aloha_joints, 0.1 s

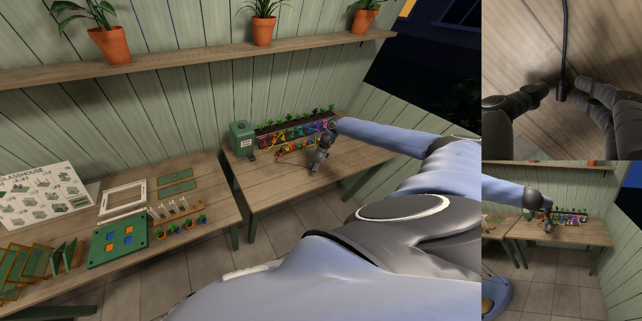R joints 28 74 -48 81 -70 -11 132, 571 -775 862, -1 -1 -100, 73 -68 0, 36, tips 0 -30 177, 15 28 178, -15 28 178. Torso joints 921. Base. Camera 127 -43 1734, 61 -26 -75, -40 -92 -1
[0.482, 1.299, -0.829, 1.417, -1.217, -0.201, 2.305, 0.23, 0.000, -0.030, 0.177, 0.015, 0.028, 0.178, -0.015, 0.028, 0.178, 0.921, 0.000, 0.000, 0.000]

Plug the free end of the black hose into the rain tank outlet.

[0.483, 1.294, -0.831, 1.411, -1.215, -0.202, 2.299, 0.20, 0.000, -0.025, 0.177, 0.015, 0.024, 0.178, -0.015, 0.023, 0.178, 0.920, 0.000, 0.000, 0.000]
